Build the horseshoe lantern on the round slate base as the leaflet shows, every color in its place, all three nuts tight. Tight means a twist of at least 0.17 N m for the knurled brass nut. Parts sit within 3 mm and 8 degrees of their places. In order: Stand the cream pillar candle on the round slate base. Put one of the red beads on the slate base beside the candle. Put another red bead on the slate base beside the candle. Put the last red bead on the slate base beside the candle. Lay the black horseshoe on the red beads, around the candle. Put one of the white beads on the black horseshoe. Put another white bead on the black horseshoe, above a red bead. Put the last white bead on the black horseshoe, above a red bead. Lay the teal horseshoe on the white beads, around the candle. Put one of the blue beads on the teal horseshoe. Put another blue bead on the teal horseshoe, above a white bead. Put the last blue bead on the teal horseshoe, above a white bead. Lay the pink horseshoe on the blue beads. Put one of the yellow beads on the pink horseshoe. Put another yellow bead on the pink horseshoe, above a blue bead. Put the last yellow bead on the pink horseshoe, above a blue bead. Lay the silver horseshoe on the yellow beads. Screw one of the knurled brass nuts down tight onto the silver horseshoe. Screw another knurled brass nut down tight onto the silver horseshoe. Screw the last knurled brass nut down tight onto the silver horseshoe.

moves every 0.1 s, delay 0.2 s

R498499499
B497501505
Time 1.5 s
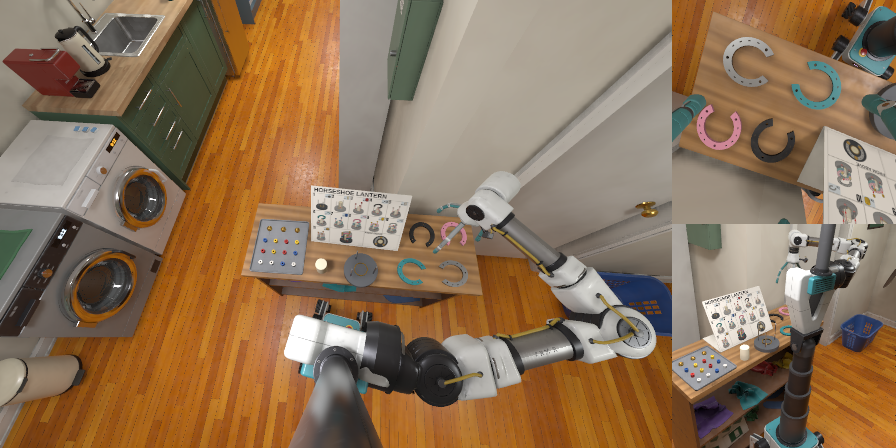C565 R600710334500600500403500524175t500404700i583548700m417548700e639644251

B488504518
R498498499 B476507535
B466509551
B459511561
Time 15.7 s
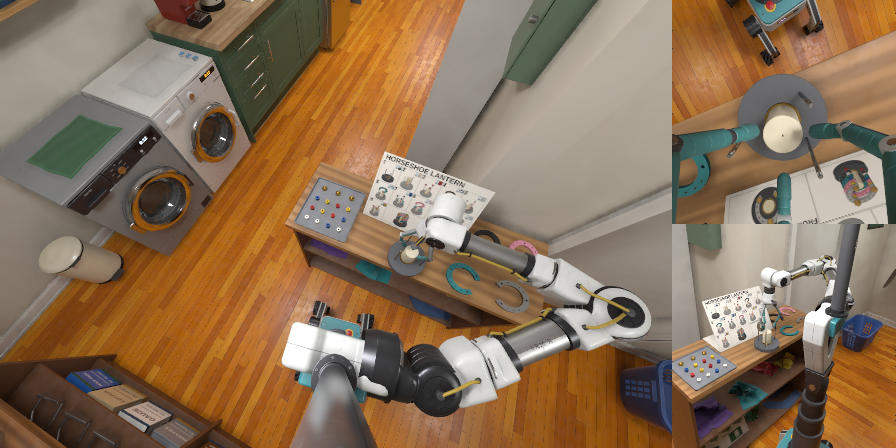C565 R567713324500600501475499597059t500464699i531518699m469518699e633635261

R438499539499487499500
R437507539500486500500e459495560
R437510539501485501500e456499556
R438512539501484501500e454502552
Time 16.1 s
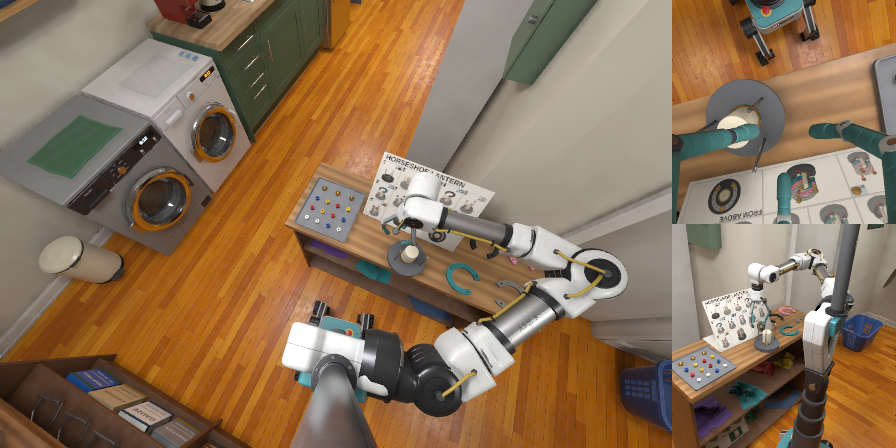C565 R547711336501600499461501592059t500464699i531518699m469518699e620629282

R438514539501484501500
R438515538501484500500
R438515538501484500500
R438516538501484500500e444513539
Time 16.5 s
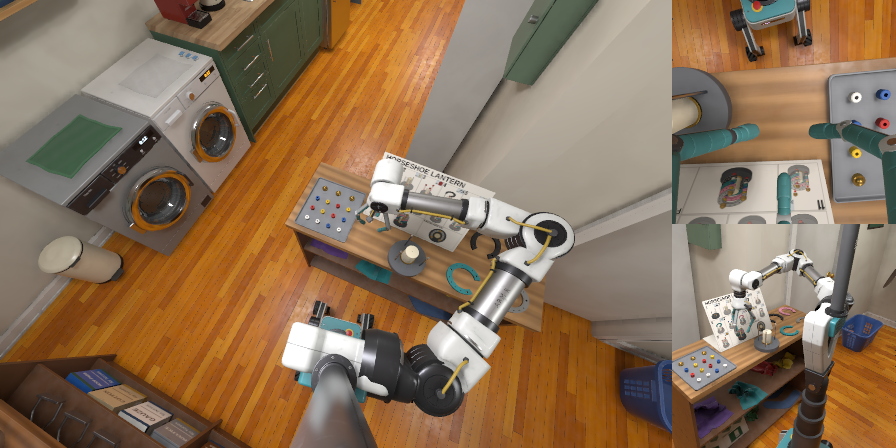C565 R526715349501600499444501583059t500464699i531518699m469518699e602631301

R439518538501484501500
R441524537501485501500
R445530534501487501500
R456538526501489500500
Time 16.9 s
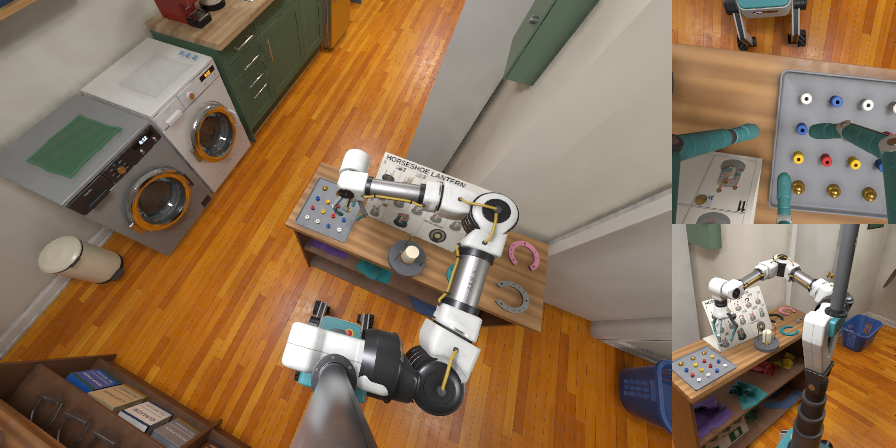C565 R505722363500600499429501570059t500464699i531518699m469518699e581636314

R469543518501490500500e467527513
R484539509
R494529504
R498516500
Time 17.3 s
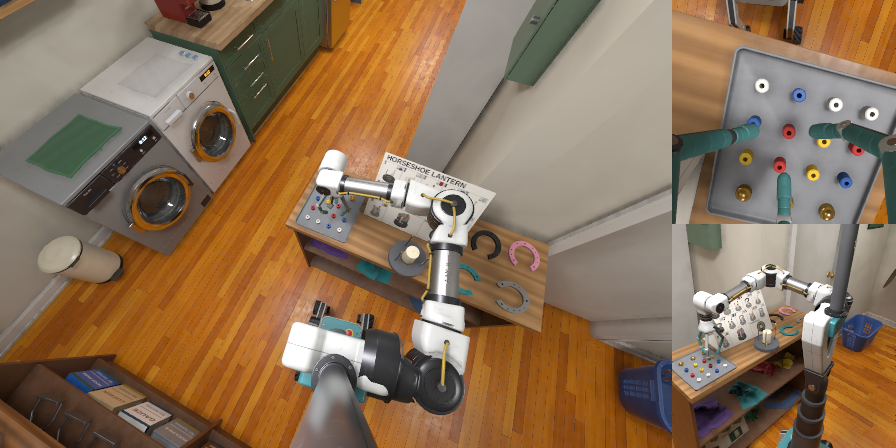C565 R493736370501600499421501561059t500464699i531518699m469518699e568646320

hold
R499501499501500500500
R499500499
hold
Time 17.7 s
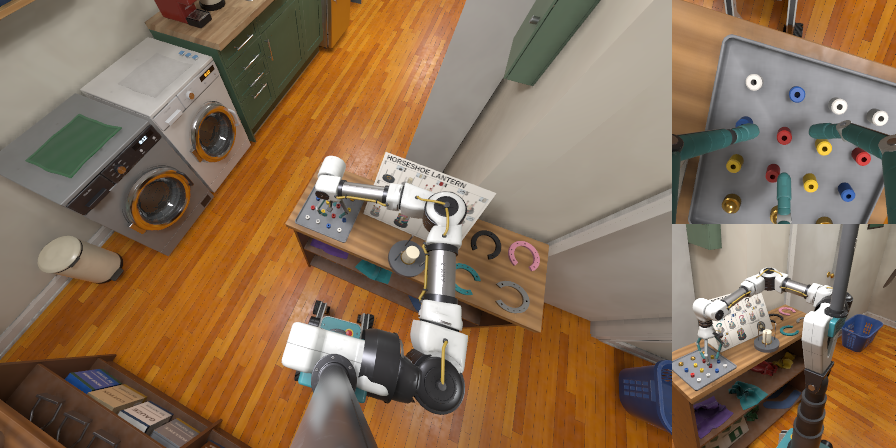C565 R493741371500600500421500561059t500464699i531518699m469518699e567648320

R499501499t500502500i499499500m502499500
R499509499t500508500i494496500m506496500
R499518499t500511500i491494500m510494500
R499522499t500505500i496497500m504498500
R499519500t500505499i493496499m507496499
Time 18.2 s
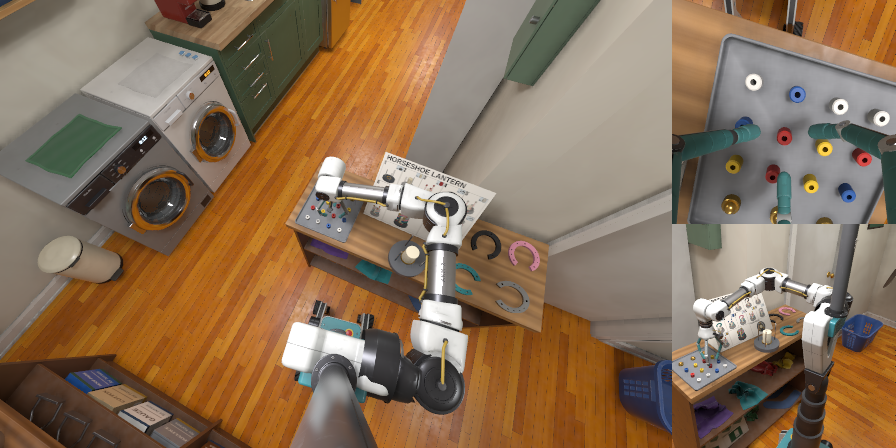C565 R493743371500600500421500561049t500470699i527516699m473515699e567650320

R499512499t500501500i499500500m501499500
Rt500502500i497498500m503498500
Rt500510498i488493497m512493497
Rt500501500i499499500m501500500
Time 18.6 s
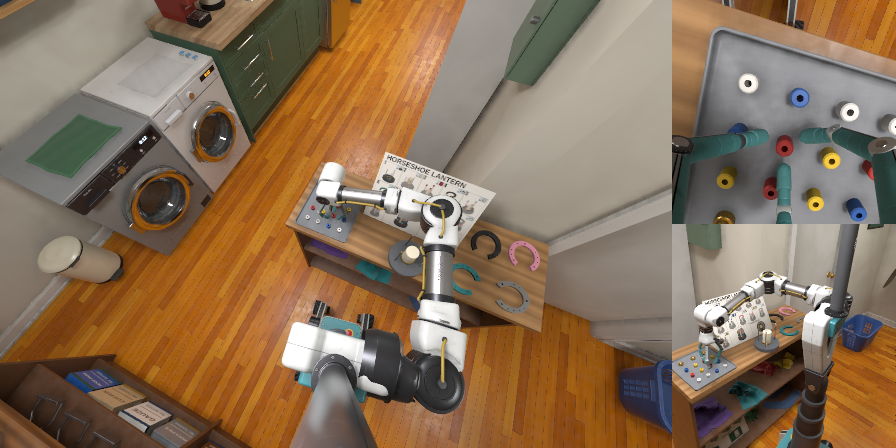C565 R493749371500600500421500561036t500475699i521512699m479512699e567653320

Rt500508498i491495497m509495497
Rt500495501i506503502m493504502
Rt500499501i502501502m498501502
Rt500501502i501500503m500500503
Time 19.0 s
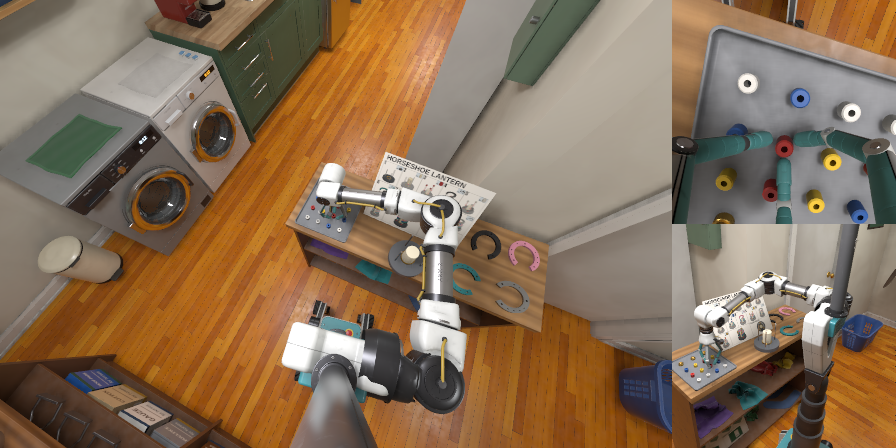C565 R493749371500600500421500561019t500482697i514508697m487508697e567653321

Rt500509501i497499501m503498501
Rt500504500i496498500m504497500
Ri499499500m501499500
Rt500504499i493496498m507496498
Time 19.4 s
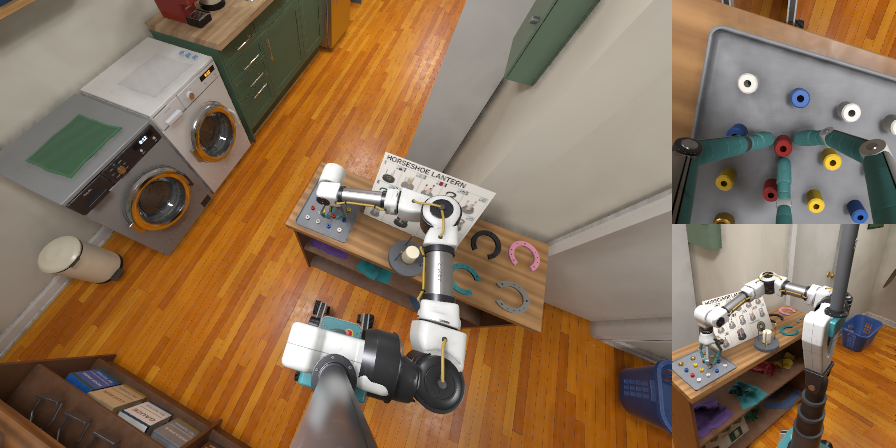C565 R493749371500600500421500561020t500485699i515509700m486508700e567653320

Rt500502500i498499500m502499500
Ri497498499m504498499
Rt500505498i492495497m509495497
hold
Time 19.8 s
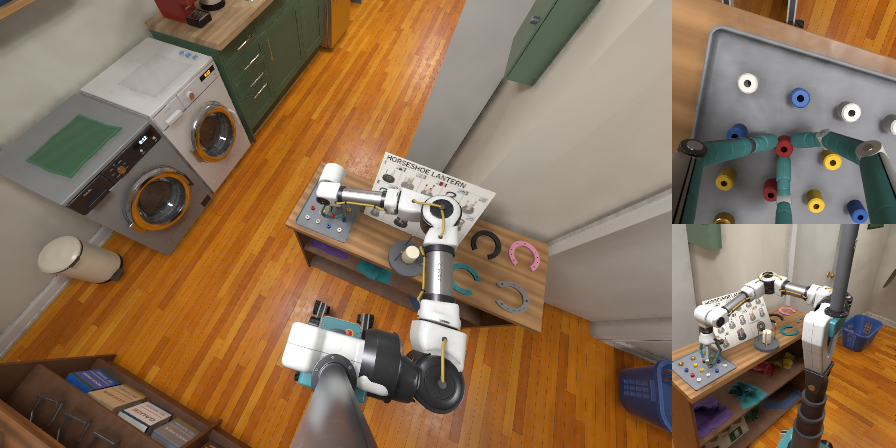C565 R493749371500600500421500561016t500486699i513507700m488507700e567653320

R499497499t500507498i491495497m509495497
R499485499t500506498i491496497
R500470499e504483498
R507452495e512471495
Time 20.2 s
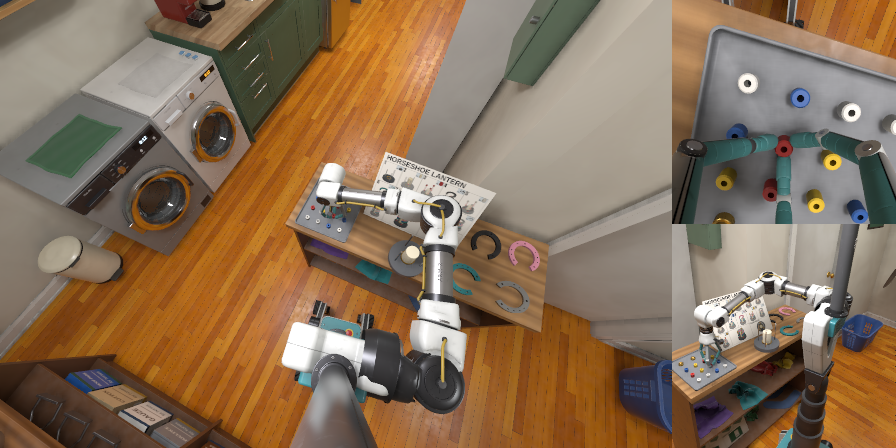C565 R493749371500600500421500561014t500487699i512506699m489506699e567653320

R516442488e523465491
R530442479e538466484
R542451471e547469479
R552463466
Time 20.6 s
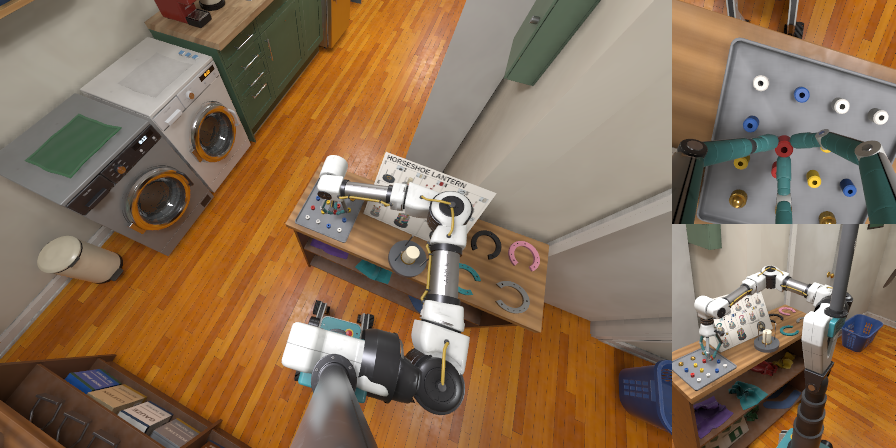C565 R497732368500600501420500561014t500487699i512507699m488507700e575641317

R556472463
R559478461
R560481460
R560482460m510494496e556491455
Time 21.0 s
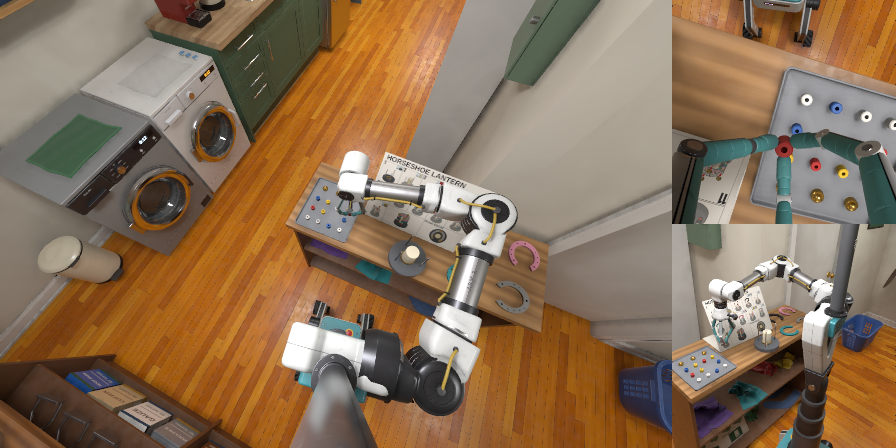C565 R515720357500600501421499561014t500487699i512507699m488507700e595634307

R560483460e553491451
R560483460
R560484460
R560487460
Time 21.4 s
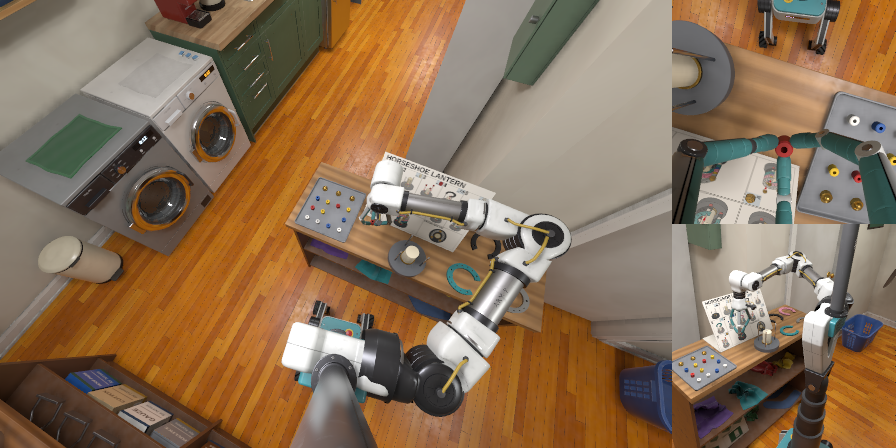C565 R536714344500600501421499561014t500487699i512507699m489506699e614631290

R560489460
R561492460e539511433
R560494460e534513431
R556498462e528517434
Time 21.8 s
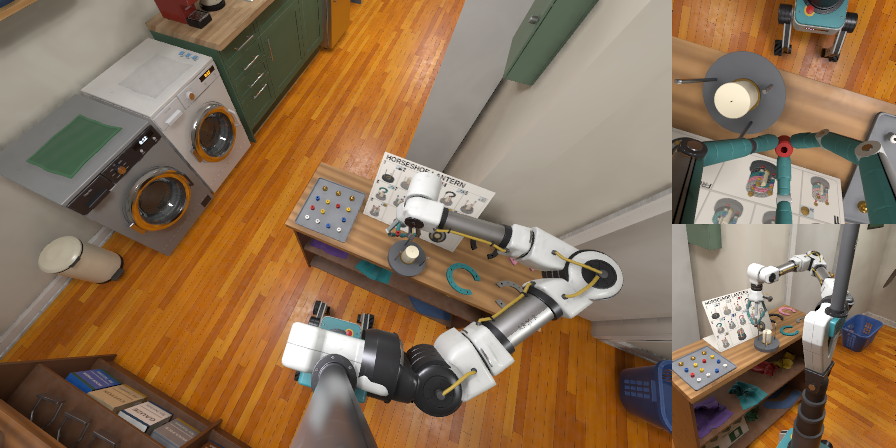C565 R558709330500600501420499561014t500487699i512507699m489506699e630634268

R548502467e522519441
R534507477e514517458
R520511486e508513474
R508509494e504507487
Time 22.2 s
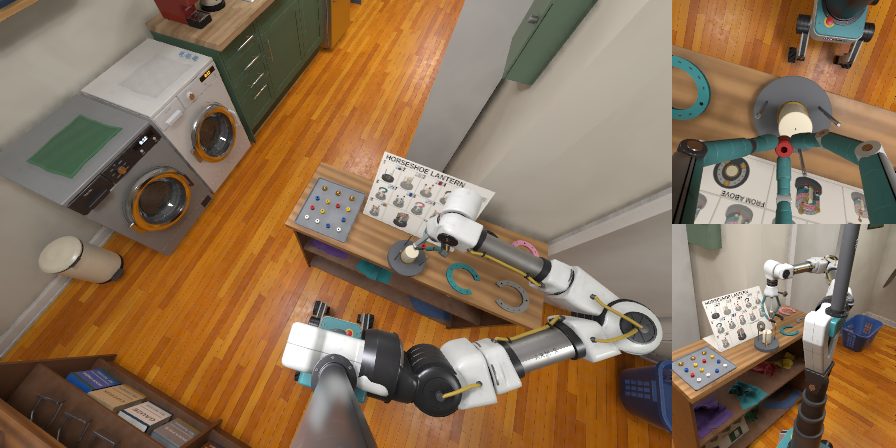C565 R577709318500600501421499561014t500487699i512507699m489506699e638639248

hold
hold
hold
hold
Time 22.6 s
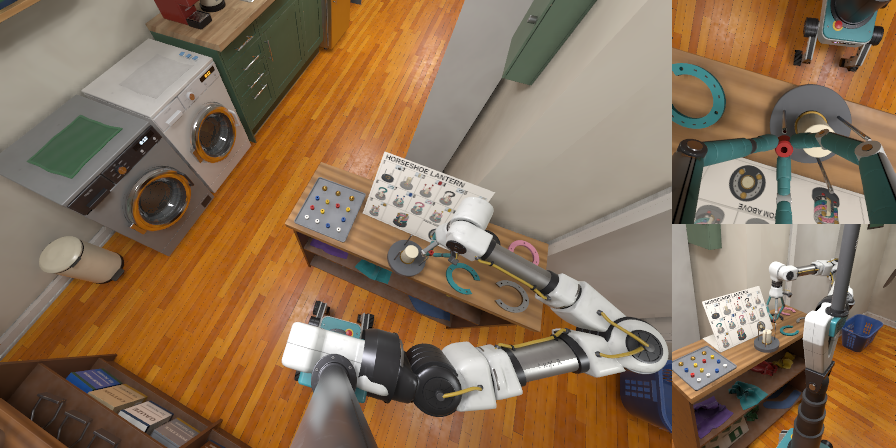C565 R581713316500600500420500561014t500487699i512507699m489506699e639641246

R498499498
R498500496
R497501494
R497503494
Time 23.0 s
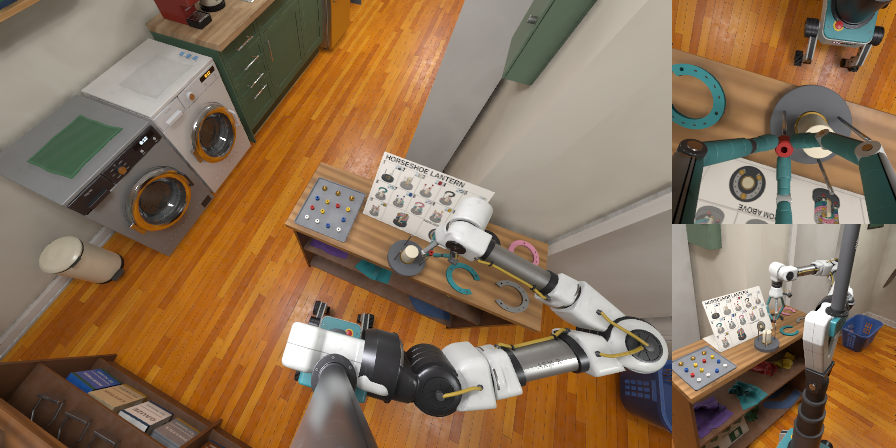C565 R581713315500600500420500561014t500487699i512507699m489506699e639641245

R497504495
R498505496
R499505497
R499505498
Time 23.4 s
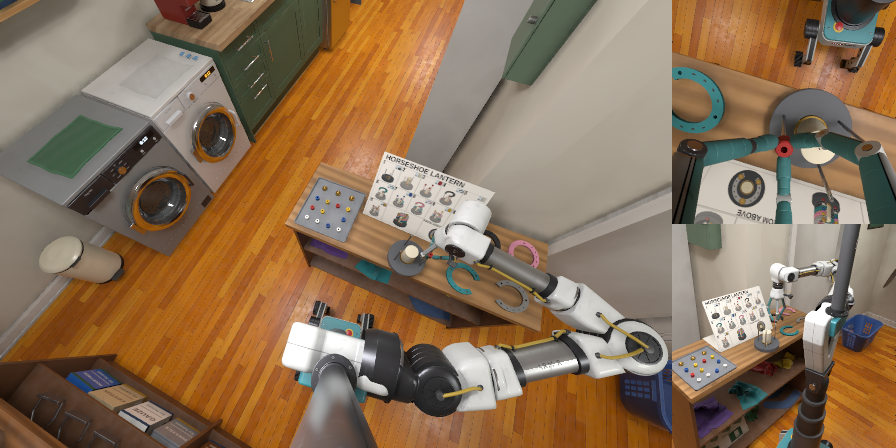C565 R580714314500600500420500561014t500487699i512507699m489506699e639642244

R499503499
hold
hold
hold
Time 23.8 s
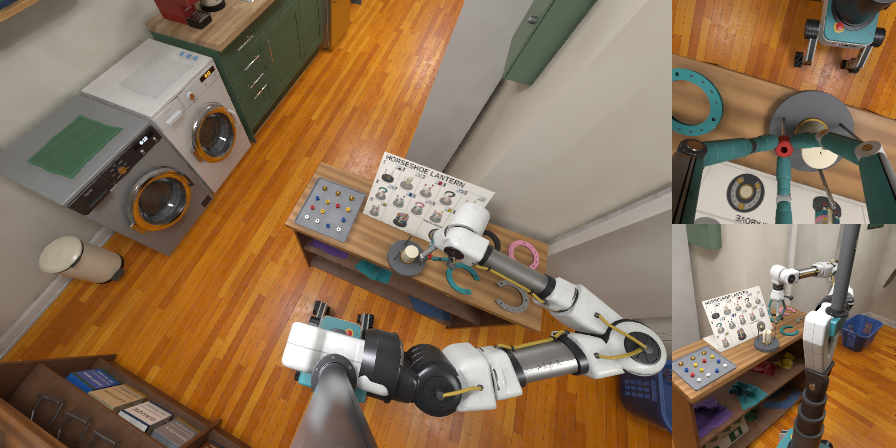C565 R580716314500600500421500561014t500487699i512507699m489506699e639643244

R498501499
R498505499
R499511499
R499517499
R499525500
R499532500
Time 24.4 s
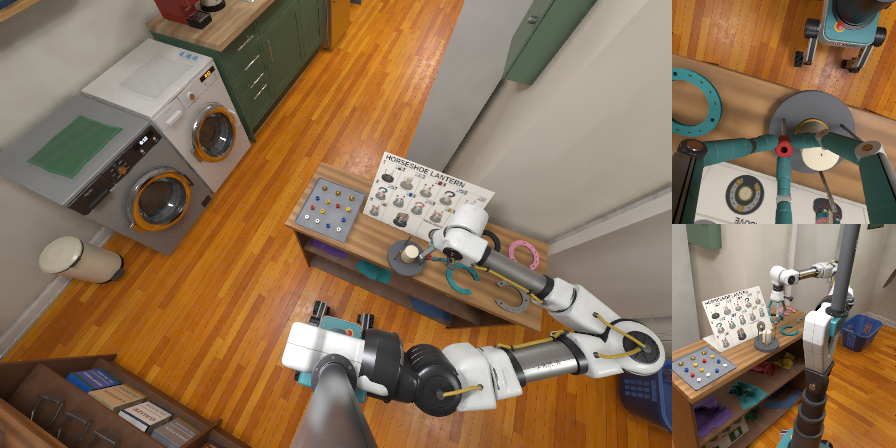C565 R580719314500600500420500561014t500487699i512507699m489506699e639644244

R499536500
R499538499
R499538499e501513500
R498536499e501512499
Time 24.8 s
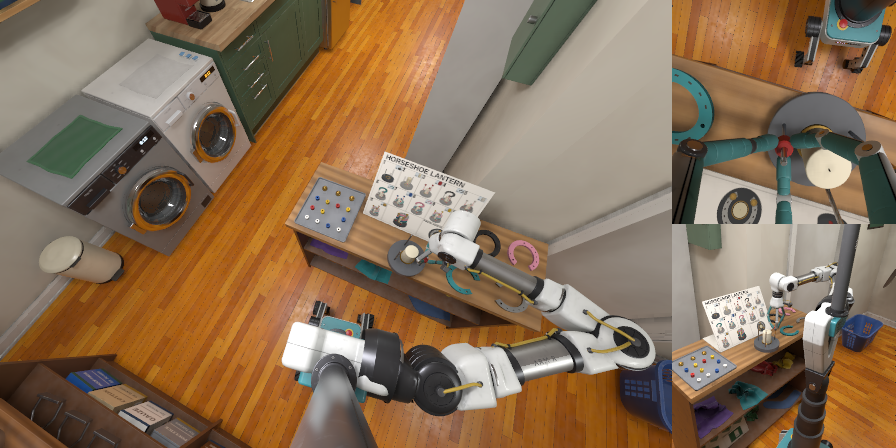C565 R580730314500600500420501561014t500487699i512507699m489506699e640649245

R498527499e501508499
R498517499
R499507499
hold
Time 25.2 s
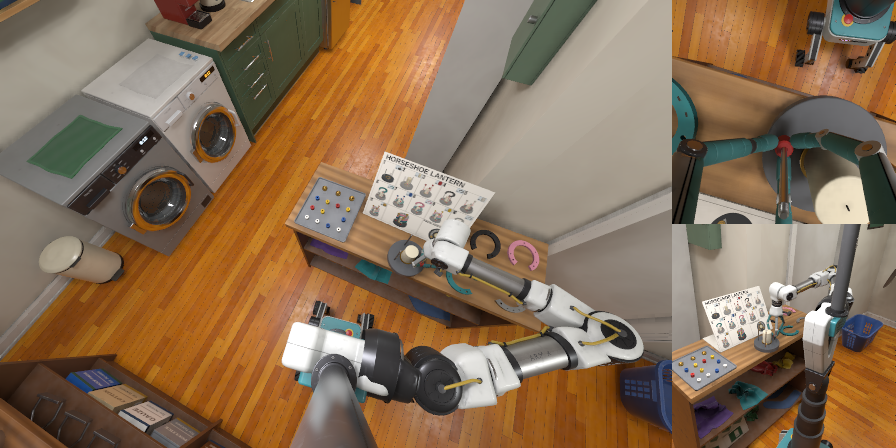C565 R580742314500600500421500561014t500487699i512507699m489506699e639652247

hold
hold
R498500499t500502499i496498499m505497498
Rt500499500i500500501m500500501
R499500499i501501500m499501500
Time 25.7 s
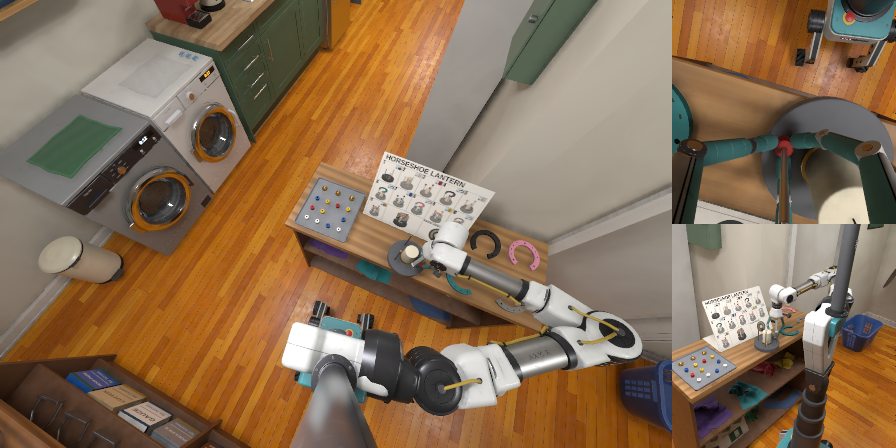C565 R580743313500600500421500561014t500487699i512507699m489506699e639652246

R499497500t500499500i501501500m499501500
R499485500t500498500i502501499m498501499
R499468500t500497500i502501500m498501500
R498446499t500497500i503502500m496502500
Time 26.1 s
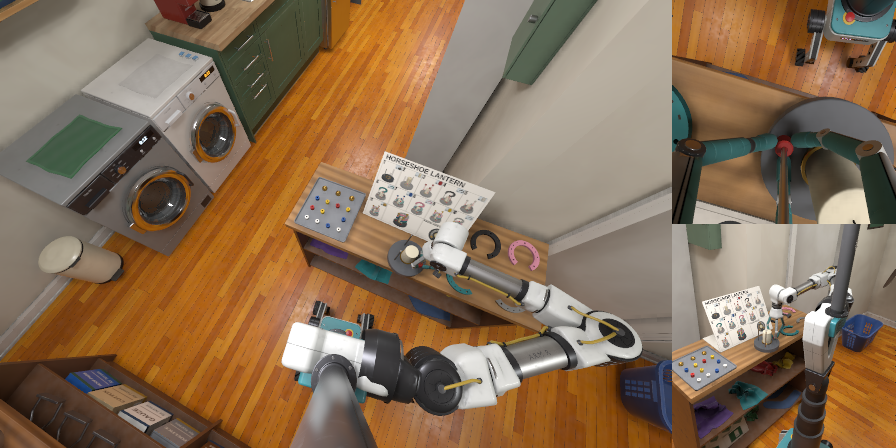C565 R580743313500600500421500561018t500485699i514508700m487507700e639651246

R498431499t500497500i503502500
R496422500t500498501m497502500e499473493
R492423504m499501500e496469502
R478434516
